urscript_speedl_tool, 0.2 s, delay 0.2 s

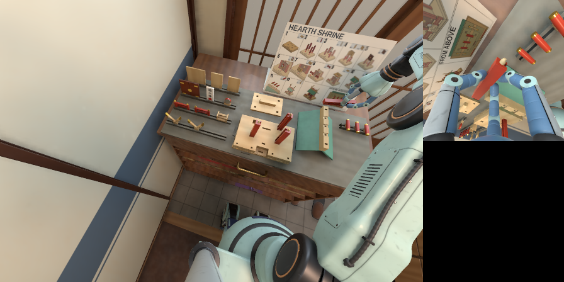R 586 532 427, -13 99 2, -19 0 -98, 19, tips 0 -22 147, 12 9 145, -12 9 145. Base. Camera 641, 0 91 42, 100 0 0

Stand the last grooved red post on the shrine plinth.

speedl(in_tool([-0.032, 0.026, -0.026, -0.28, 0.05, -1.06]), a=5)
rq_move(246)
set_thumb([0.000, 0.000, 0.000])
set_index([-0.007, -0.005, -0.004])
set_middle([0.000, 0.000, 0.000])
set_base([0.000, 0.000, 0.00])
